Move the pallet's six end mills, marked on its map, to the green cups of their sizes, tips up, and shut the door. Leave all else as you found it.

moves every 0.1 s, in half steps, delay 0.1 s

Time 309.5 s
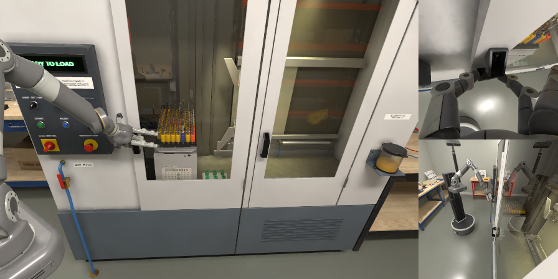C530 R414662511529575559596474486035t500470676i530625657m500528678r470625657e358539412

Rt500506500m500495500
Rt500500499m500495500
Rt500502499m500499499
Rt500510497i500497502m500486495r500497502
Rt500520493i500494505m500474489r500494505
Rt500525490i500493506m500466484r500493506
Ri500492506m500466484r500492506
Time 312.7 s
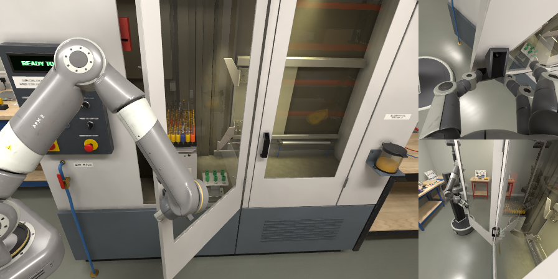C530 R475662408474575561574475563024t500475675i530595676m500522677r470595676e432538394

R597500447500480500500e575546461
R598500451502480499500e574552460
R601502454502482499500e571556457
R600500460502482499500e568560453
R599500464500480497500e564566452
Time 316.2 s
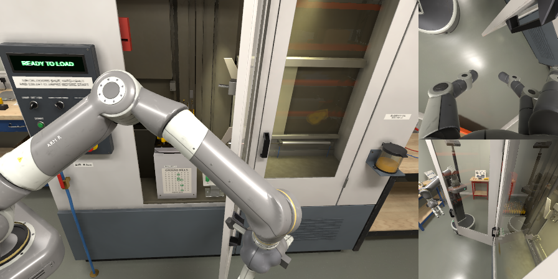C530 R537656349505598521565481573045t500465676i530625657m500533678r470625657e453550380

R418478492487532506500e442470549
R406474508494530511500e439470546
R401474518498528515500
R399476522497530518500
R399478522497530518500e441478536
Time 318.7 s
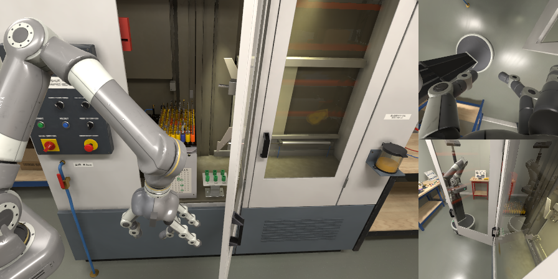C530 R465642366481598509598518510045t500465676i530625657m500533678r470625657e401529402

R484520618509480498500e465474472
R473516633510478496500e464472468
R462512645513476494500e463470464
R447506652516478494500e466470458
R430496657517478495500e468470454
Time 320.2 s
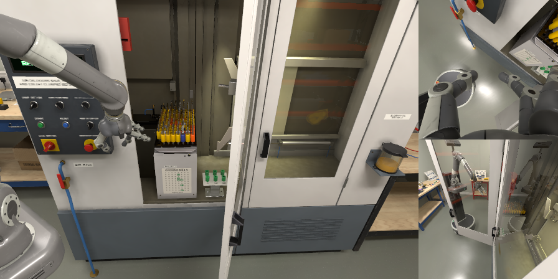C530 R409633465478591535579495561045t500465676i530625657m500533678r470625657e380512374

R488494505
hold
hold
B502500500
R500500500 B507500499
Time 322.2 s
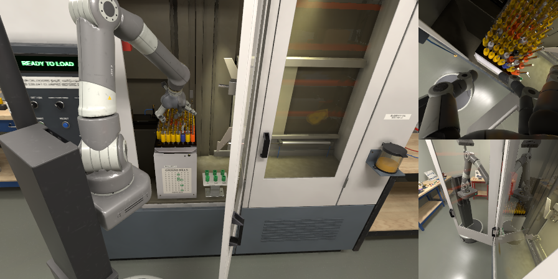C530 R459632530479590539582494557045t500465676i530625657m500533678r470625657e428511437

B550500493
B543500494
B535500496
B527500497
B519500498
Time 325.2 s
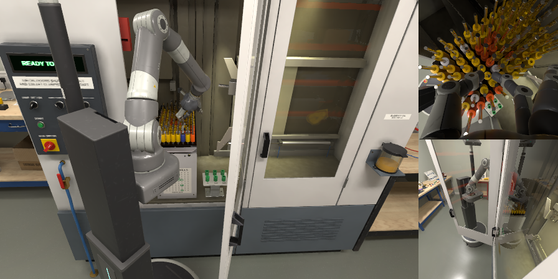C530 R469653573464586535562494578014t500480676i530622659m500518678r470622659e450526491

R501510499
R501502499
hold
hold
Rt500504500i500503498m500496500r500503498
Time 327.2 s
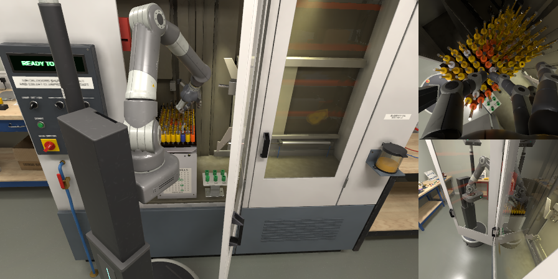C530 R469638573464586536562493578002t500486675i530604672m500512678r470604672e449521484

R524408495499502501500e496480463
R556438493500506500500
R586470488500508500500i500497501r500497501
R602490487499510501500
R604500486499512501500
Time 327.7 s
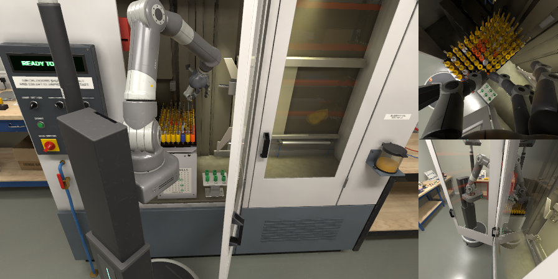C530 R483621571466586537566494575002t500486675i530596676m500512678r470596676e450517476

R599512484500512500500
R594526480500510500500
R582548476500512500500
R563572475500512500500e525524532
R533588474501510499500e519524532
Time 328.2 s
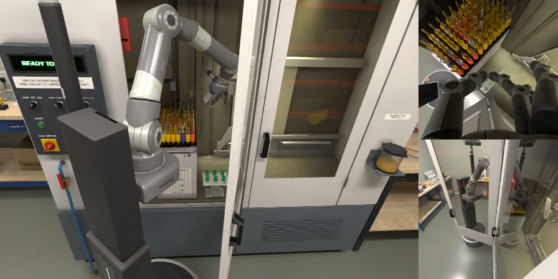C530 R509629566470586540574495567002t500486675i530595676m500512678r470595676e461522483

R514596474501508499500e516522527
R499598475501508499500e515524528
R494600475500508500500
R490600476499506499500
R490600476500506497500
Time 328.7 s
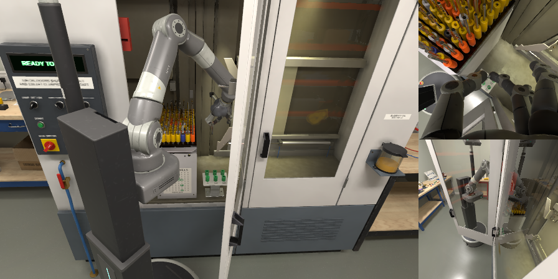C530 R511653560472586542578495562002t500486675i530595676m500512678r470595676e466530492

R491600475501506499500
R491600475500506500500e525544538
R491598475500506500500e523548539
R490598476501506499500
R491598478501506499500
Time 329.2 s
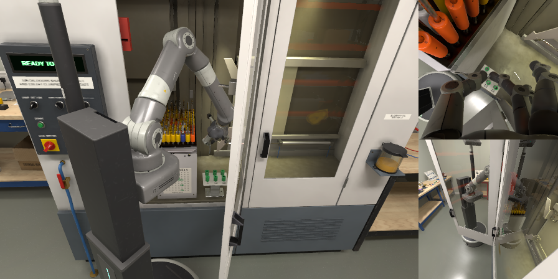C530 R509681553474586544581495558002t500486675i530595676m500512678r470595676e473541502

R494596477499506499500
R494590480499506499500
R495580487
R497570492e518558525
R498562496501502499500e515556522
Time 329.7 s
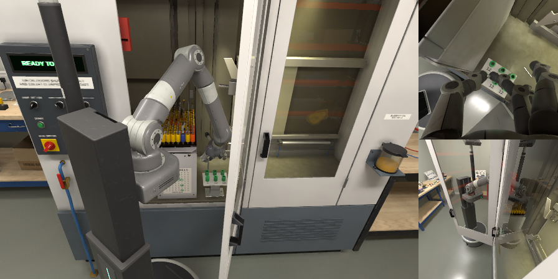C530 R507709548477587544584495554002t500486675i530595676m500512678r470595676e482558510

R499550499e512544517
R500536500
R500520500500500500500
hold
hold
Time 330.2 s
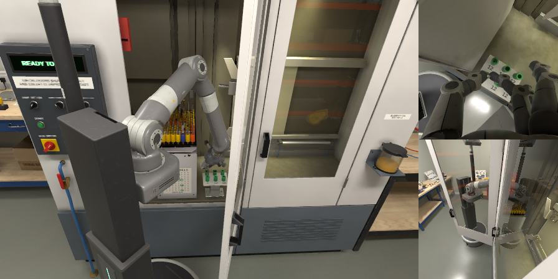C530 R507720547477586545584494554002t500486675i530595676m500512678r470595676e485569514

hold
hold
R500504500
R499508499
R499508499
R500506500
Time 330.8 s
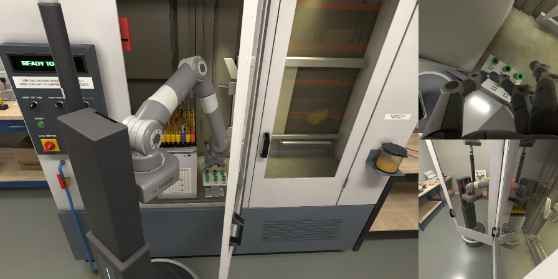C530 R507721547477586545584494554002t500486675i530595676m500512678r470595676e485569514

R500506500
R500506500
R500508500
R500510500
R500510500
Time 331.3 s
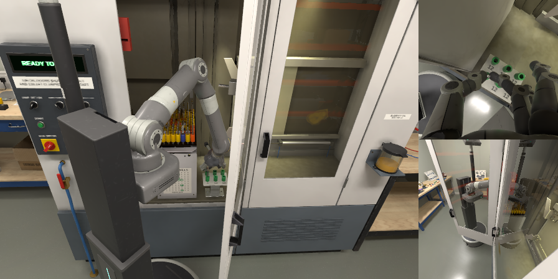C530 R507723548477586545584494554002t500486675i530595676m500512678r470595676e486571515

R500510500
R499510499
R500510500
R500512500
R500512500
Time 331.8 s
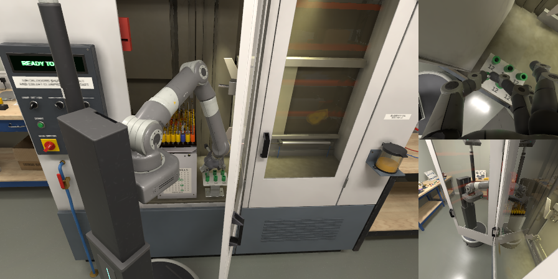C530 R507726548477586545584494554002t500486675i530595676m500512678r470595676e487574516

R500510500
R500508500
hold
hold
hold
R501502499501500501500t500506498m500490496
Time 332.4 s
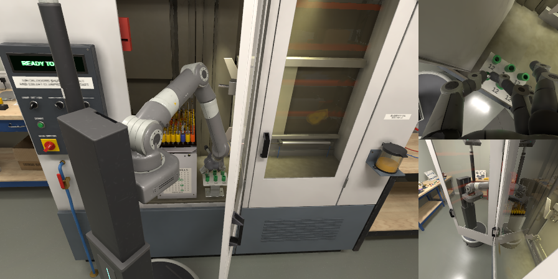C530 R507728548477586545584494554002t500486675i530595676m500512678r470595676e487576516

R501502499503500503500t500501500m500499500
Rt500498500m500501500
R500498500t500497500m500502500
Rt500496499m500503499
R500492500t500494500i500508496m500506500r500508496
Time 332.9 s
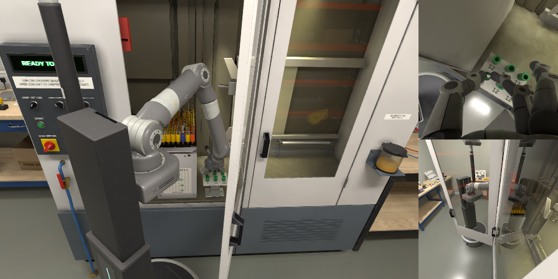C530 R507728548476586546584494554007t500484676i530595676m500514678r470595676e489577516

R500476500i500516491r500516491
R500458500i500517490r500517490
R500436503499500499500i500516490r500516490
R502418507497498497500i500512492r500512492
R505404515497496497500i500510493r500510493
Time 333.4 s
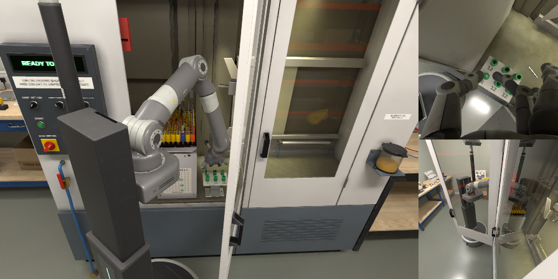C530 R507719548477586546584494554018t500478676i530613666m500520678r470613666e486568514

R508398521497494500500i500507494r500507494e461424474
R509396525497494500500
R509396528497492500500i500502498r500502498
R509394531497492500500i500505496r500505496
R511394529499492499500i500505496r500505496
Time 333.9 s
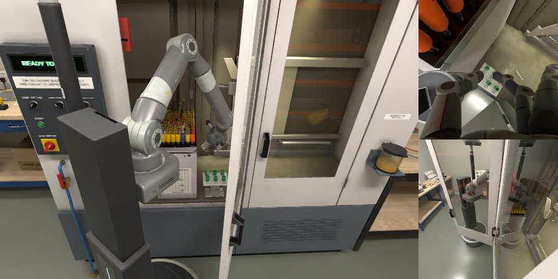C530 R509688554476587543581494558018t500478676i530621661m500520678r470621661e476547506

R509394531499492499500e465454470
R511394529499492501500e468460472
R511396529499492501500e474466472
R512396531497492500500
R506396534499492499500
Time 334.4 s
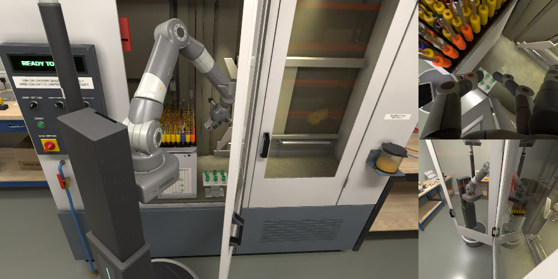C530 R512659562474588540577494564018t500478676i530623658m500520678r470623658e467534497

R497396538499492499500
R483404544497490500500
R463416553497486500500
R440440559497486497500e466496504
R424464562497486497500e461502512
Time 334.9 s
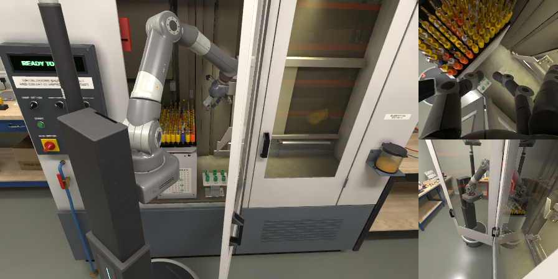C530 R506633574472589536570494571018t500478676i530623658m500520678r470623658e461528491

R411486561499488499500e462506516
R408502559499488499500
R408510556499488499500
R406514554500488497500
R412522551500490497500
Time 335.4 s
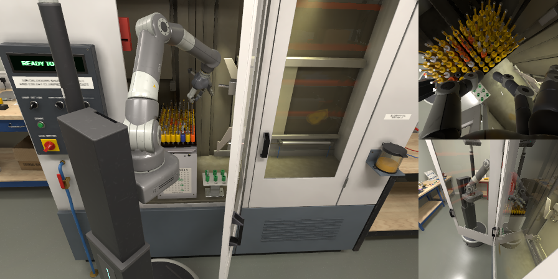C530 R484631589470590530562494578018t500478676i530623658m500520678r470623658e450530495

R422530544499490499500
R451544528
R479554513e488524521
R494556503e493522519
R501550499e502516516
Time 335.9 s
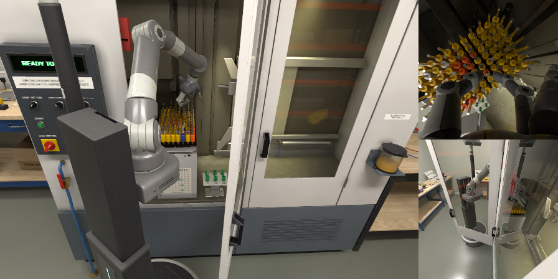C530 R467643599469591527556495582018t500478676i530623658m500520678r470623658e444536502

R501536499
R501524499
R501512499
hold
hold
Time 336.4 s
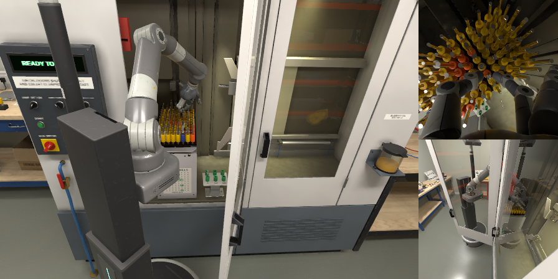C530 R467651599469591527556494582018t500478676i530623658m500520678r470623658e445539505

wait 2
Rt500505500m500494500
hold
Rm500494500
Rt500505500m500494500
Rt500502499i500501499m500495498r500501499
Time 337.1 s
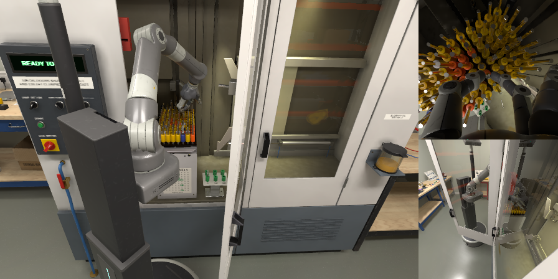C530 R467650599469591527556494582010t500482676i530623658m500515679r470623658e445539505

Rt500507497i500498501m500488494r500498501
Rt500511495i500495504m500481491r500495504
Rt500513494i500492506m500480490r500492506
R500490500i500493505m500480491r500493505
R500472500i500496503r500496503
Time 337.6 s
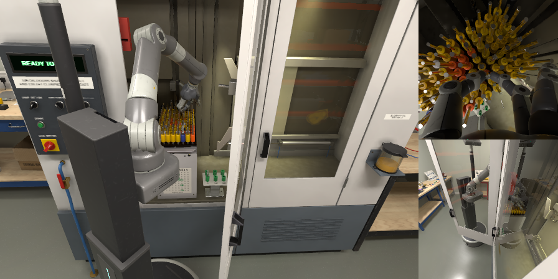C530 R467651599469591527556494582006t500484675i530612667m500513678r470612667e445539505

R500452500501498499500i500499501r500499501
R500438500t500512495
R500422500
R501406501
R510400496499502501500e497474472
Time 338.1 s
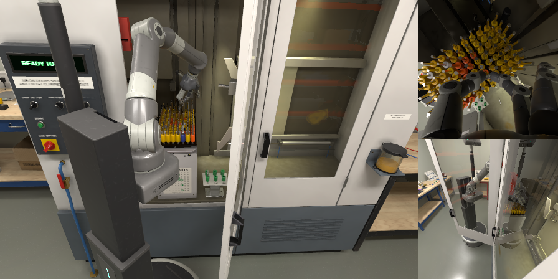C530 R467634599470591528556493583006t500484675i530609670m500513678r470609670e444534500

R522402485499506501500e499474472
R545428474499512501500i500499501r500499501
R573462459500520500500
R594488449500524500500
R596498446499524501500
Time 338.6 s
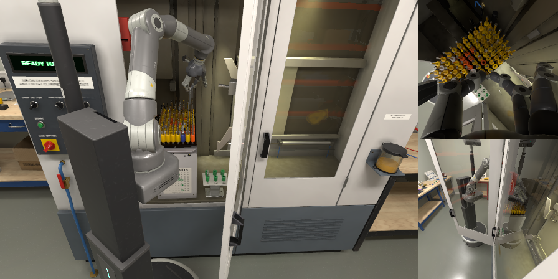C530 R477616593473591531564493577006t500484675i530607671m500513678r470607671e446527491

R594506446500524500500
R591512446500526500500e515492484
R584526444499526499500
R577546443499526499500
R564566448500526500500
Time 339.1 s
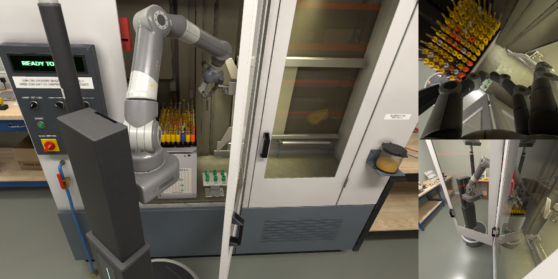C530 R505620577481591537582494557006t500484675i530606672m500513678r470606672e451523486

R547580451500524500500
R530590457499520499500
R516598463499518499500e505518527
R509602467501516499500e506522531
R505602469501516499500
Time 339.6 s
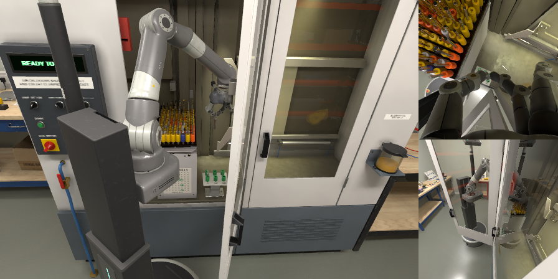C530 R515642566488591539591494541006t500484675i530606672m500513678r470606672e455526490

R506602467499516499500
R505604469499516499500
R505604469501516499500
R505604469501514499500e528544538
R505602469500514500500e526550542
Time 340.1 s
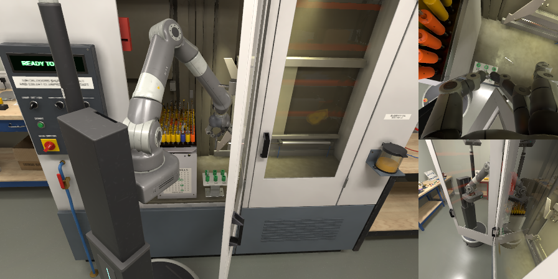C530 R517674556495591541597494525006t500484675i530606672m500513678r470606672e461535499

R505600469500516500500e529554542
R504596473501514499500e528558540
R504590479501510499500
R503582486501508499500
R500574492
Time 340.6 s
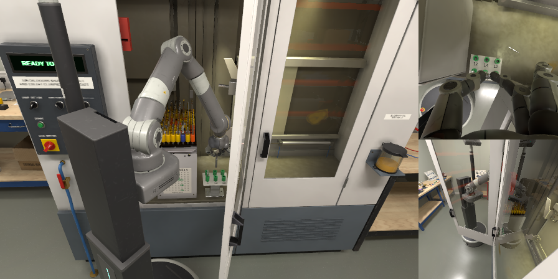C530 R519701549500591541599494513006t500484675i530606672m500513678r470606672e469550510

R500560497
R500546500
R499530499
R499512499
hold
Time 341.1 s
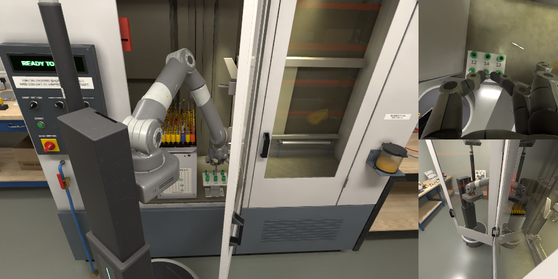C530 R519714548501591541599494512006t500484675i530606672m500513678r470606672e472563517

hold
hold
R501502501
R501506501
R501508501
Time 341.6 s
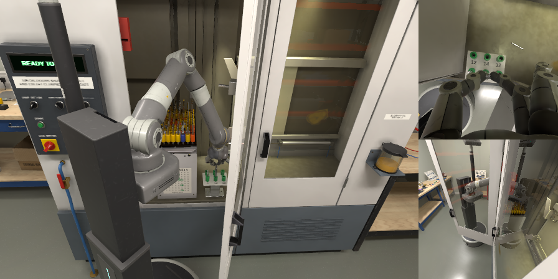C530 R519715548501591541599493512006t500484675i530606672m500513678r470606672e472564517

R500506500
R500504500
R500504500500502500500
R500506500
R499510499
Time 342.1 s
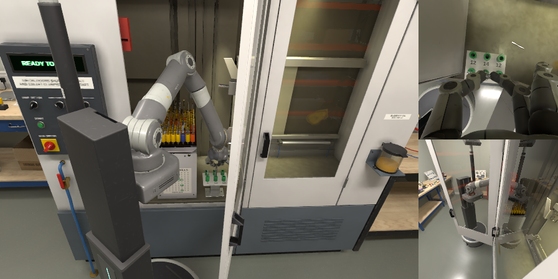C530 R519717549501591541599494512006t500484675i530606672m500513678r470606672e473566518

R499510499
R500510500
R500510500
R501510499
R501510499
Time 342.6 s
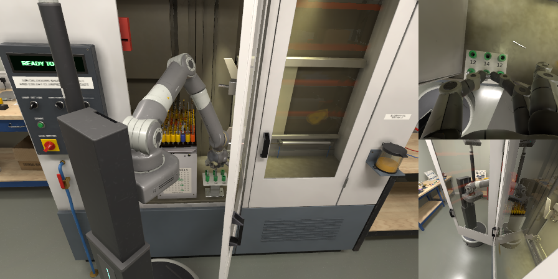C530 R519720548501591541599494512006t500484675i530606672m500513678r470606672e473568519

R500510500
R500510500
R500510500
R500506500
R500502500
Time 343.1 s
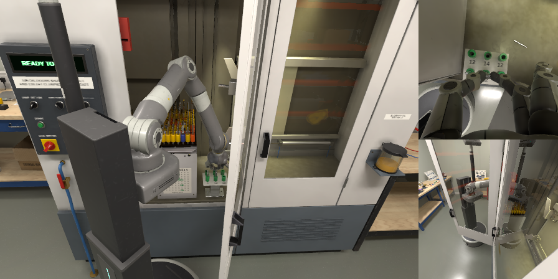C530 R519723549501591541599494512006t500484675i530606672m500513678r470606672e474571520

hold
hold
R499500499501500501500t500509497m500485494
R500500497504498501500t500503499i500501500m500495498r500501500
Rt500499500m500501500
R500498500t500498500m500502500
